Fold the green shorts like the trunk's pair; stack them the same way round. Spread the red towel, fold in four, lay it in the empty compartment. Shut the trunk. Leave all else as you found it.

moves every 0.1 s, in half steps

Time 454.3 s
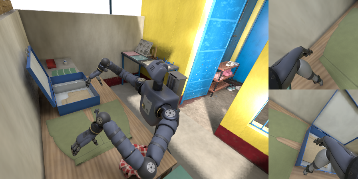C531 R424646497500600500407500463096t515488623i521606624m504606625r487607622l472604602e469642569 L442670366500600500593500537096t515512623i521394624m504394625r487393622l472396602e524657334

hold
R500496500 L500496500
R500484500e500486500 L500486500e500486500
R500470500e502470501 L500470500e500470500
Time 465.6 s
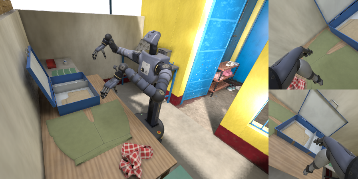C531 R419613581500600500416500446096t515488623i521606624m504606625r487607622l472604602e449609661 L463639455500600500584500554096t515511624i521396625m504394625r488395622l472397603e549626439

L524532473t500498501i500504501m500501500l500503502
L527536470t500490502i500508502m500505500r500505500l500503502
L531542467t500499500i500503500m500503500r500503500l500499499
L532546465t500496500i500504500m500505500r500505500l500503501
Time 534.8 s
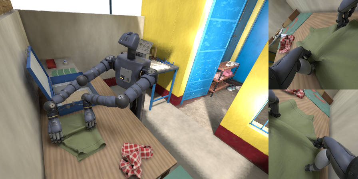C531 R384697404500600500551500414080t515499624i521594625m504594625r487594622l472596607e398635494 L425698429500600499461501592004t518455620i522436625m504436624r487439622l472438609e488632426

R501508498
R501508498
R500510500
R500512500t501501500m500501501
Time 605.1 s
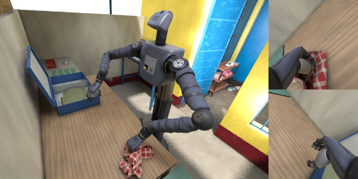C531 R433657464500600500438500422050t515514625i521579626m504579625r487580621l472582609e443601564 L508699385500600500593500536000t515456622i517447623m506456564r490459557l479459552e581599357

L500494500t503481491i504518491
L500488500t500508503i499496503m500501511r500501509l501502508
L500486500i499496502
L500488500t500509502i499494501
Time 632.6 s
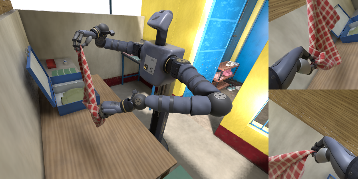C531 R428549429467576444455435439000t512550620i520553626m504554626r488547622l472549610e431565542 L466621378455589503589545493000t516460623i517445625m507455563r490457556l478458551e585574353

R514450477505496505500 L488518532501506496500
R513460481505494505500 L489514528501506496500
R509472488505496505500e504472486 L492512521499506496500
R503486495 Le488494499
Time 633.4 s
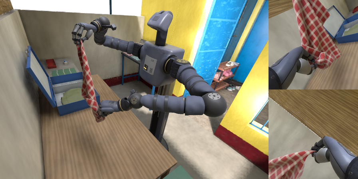C531 R431542426466577445459436435000t512550620i520553626m504554626r488547622l472549610e432557536 L464624383458591505590542489000t516460623i517445625m507455563r490457556l478458551e580575352

Lt502478490i503518492m499501502
Lt500499500i500496501m499502519r500505508l501502502
Lt500524504i501470504m498483550r500501538l503507521
Lt500543502i502455501m497449557r496466564l501493548
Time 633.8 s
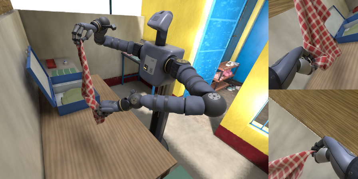C531 R430542426466577445459436435000t512550620i520553626m504554626r488547622l472549610e432557536 L464624383458591505590542489017t515471626i517427629m505452601r491464581l481465564e580575352

Lt500544500i504460498m498438539r496436555l495455553
Lt500531496i504479496r496437525l491432529
Lt500515496i502491497r501465502l494450505
Lt500507498m500493499r501487498l498478495
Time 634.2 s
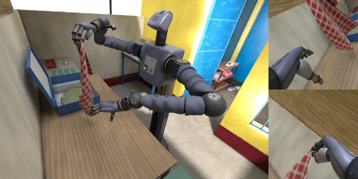C531 R430542426466577445459436435000t512550620i520553626m504554626r488547622l472549610e432557536 L464624383458591505590542489096t516510623i521398626m504396626r487397622l472402606e580575352

Ll499491496
hold
hold
hold
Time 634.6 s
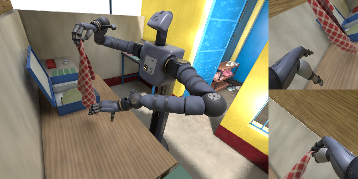C531 R430542426466577445459436435000t512550620i520553626m504554626r488547622l472549610e432557536 L464624383458591505590542489096t515512623i521399626m504394625r487394622l472396602e580575352

hold
hold
hold
hold
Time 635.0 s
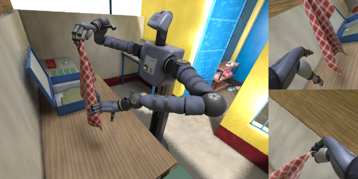C531 R430542426466577445459436435000t512550620i520553626m504554626r488547622l472549610e432557536 L464624383458591505590542489096t515512623i521399626m504394625r487394622l472395602e580575352

hold
hold
hold
hold
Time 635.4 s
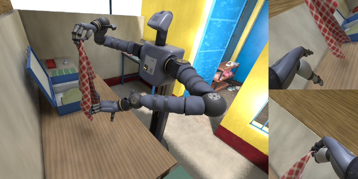C531 R430542426466577445459436435000t512550620i520553626m504554626r488547622l472549610e432557536 L464624383458591505590542489096t515512623i521399626m504394625r487394622l472395602e580575352

hold
hold
hold
hold
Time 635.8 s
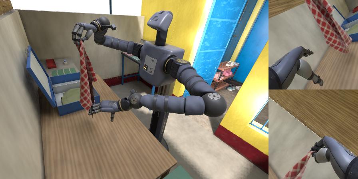C531 R430542426466577445459436435000t512550620i520553626m504554626r488547622l472549610e432557536 L464624383458591505590542489096t515512623i521399626m504394625r487394622l472395602e580575352

hold
hold
hold
hold
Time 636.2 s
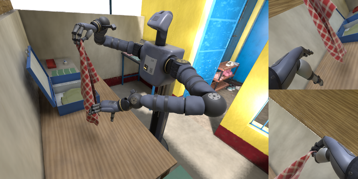C531 R430542426466577445459436435000t512550620i520553626m504554626r488547622l472549610e432557536 L464624383458591505590542489096t515512623i521399626m504394625r487394622l472395602e580575352

hold
hold
hold
hold
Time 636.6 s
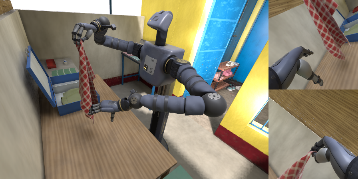C531 R430542426466577445459436435000t512550620i520553626m504554626r488547622l472549610e432557536 L464624383458591505590542489096t515512623i521399626m504394625r487394622l472395602e580575352

hold
hold
hold
hold
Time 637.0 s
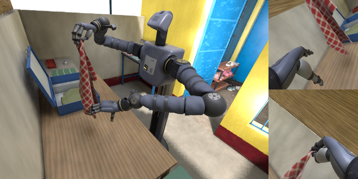C531 R430542426466577445459436435000t512550620i520553626m504554626r488547622l472549610e432557536 L464624383458591505590542489096t515512623i521399626m504394625r487394622l472395602e580575352

hold
hold
hold
hold
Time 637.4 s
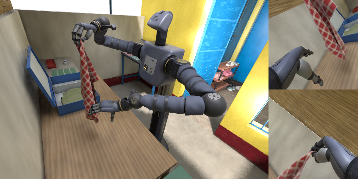C531 R430542426466577445459436435000t512550620i520553626m504554626r488547622l472549610e432557536 L464624383458591505590542489096t515512623i521399626m504394625r487394622l472395602e580575352

hold
hold
hold
hold
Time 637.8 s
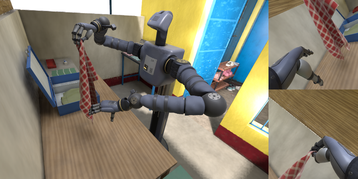C531 R430542426466577445459436435000t512550620i520553626m504554626r488547622l472549610e432557536 L464624383458591505590542489096t515512623i521399626m504394625r487394622l472395602e580575352

hold
hold
hold
hold
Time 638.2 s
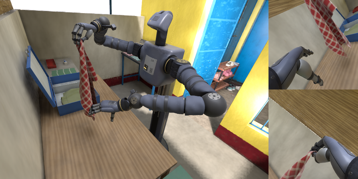C531 R430542426466577445459436435000t512550620i520553626m504554626r488547622l472549610e432557536 L464624383458591505590542489096t515512623i521399626m504394625r487394622l472395602e580575352

hold
hold
hold
hold
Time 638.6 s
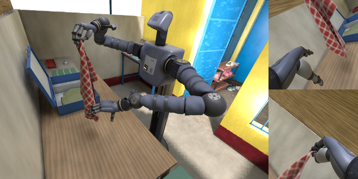C531 R430542426466577445459436435000t512550620i520553626m504554626r488547622l472549610e432557536 L464624383458591505590542489096t515512623i521399626m504394625r487394622l472395602e580575352

hold
hold
hold
hold
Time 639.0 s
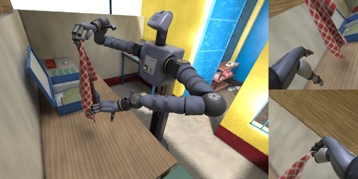C531 R430542426466577445459436435000t512550620i520553626m504554626r488547622l472549610e432557536 L464624383458591505590542489096t515512623i521399626m504394625r487394622l472395602e580575352

hold
hold
hold
hold
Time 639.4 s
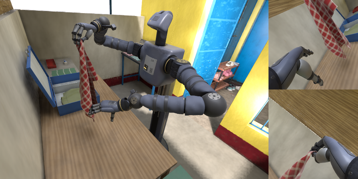C531 R430542426466577445459436435000t512550620i520553626m504554626r488547622l472549610e432557536 L464624383458591505590542489096t515512623i521399626m504394625r487394622l472395602e580575352

hold
hold
hold
hold
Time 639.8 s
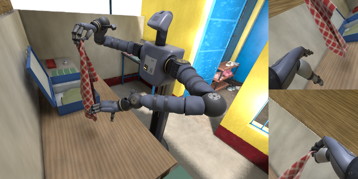C531 R430542426466577445459436435000t512550620i520553626m504554626r488547622l472549610e432557536 L464624383458591505590542489096t515512623i521399626m504394625r487394622l472395602e580575352

hold
hold
hold
hold
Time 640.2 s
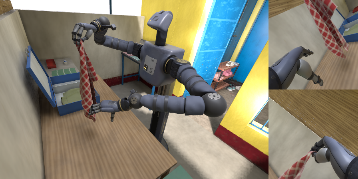C531 R430542426466577445459436435000t512550620i520553626m504554626r488547622l472549610e432557536 L464624383458591505590542489096t515512623i521399626m504394625r487394622l472395602e580575352

hold
hold
hold
hold
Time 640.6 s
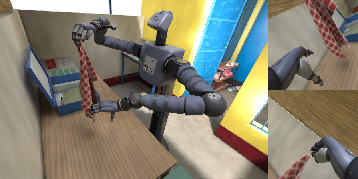C531 R430542426466577445459436435000t512550620i520553626m504554626r488547622l472549610e432557536 L464624383458591505590542489096t515512623i521399626m504394625r487394622l472395602e580575352

hold
hold
hold
hold
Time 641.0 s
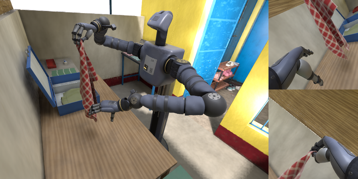C531 R430542426466577445459436435000t512550620i520553626m504554626r488547622l472549610e432557536 L464624383458591505590542489096t515512623i521399626m504394625r487394622l472395602e580575352

hold
hold
hold
hold
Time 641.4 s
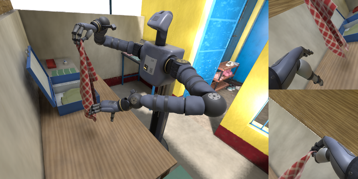C531 R430542426466577445459436435000t512550620i520553626m504554626r488547622l472549610e432557536 L464624383458591505590542489096t515512623i521399626m504394625r487394622l472395602e580575352

hold
hold
hold
hold
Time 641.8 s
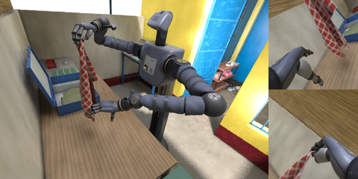C531 R430542426466577445459436435000t512550620i520553626m504554626r488547622l472549610e432557536 L464624383458591505590542489096t515512623i521399626m504394625r487394622l472395602e580575352

hold
hold
hold
hold
